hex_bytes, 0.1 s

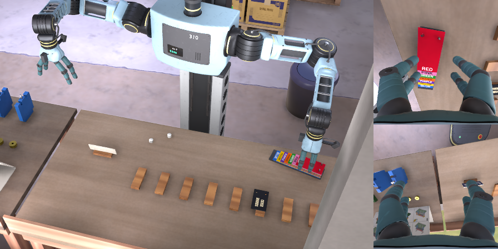R -486 1087 1327, 0 100 0, 92 0 -39, 112, tips 19 -66 131, 19 66 131, -19 66 131, -19 -66 131. L 452 1284 1073, 0 100 0, -34 0 -94, 63, tips 19 40 131, 19 -40 131, -19 -40 131, -19 40 131. Base. Camera 1352, 0 72 70, 100 0 0

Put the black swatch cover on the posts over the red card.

8008008008008008000008008008008008008008008008008008008007AE86180180080071B6E0800800800800800800800800800800800800800800800
